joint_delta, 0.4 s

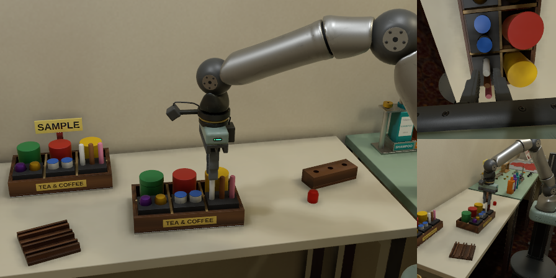R joints 52 28 20 89 -10 65 -25, 473 -336 946, 0 0 -100, -8 -100 0, 20. Torso joints 420. Camera 745 754 1573, -21 -87 -44, -97 23 2

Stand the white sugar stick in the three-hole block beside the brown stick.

R507451501416524631473548
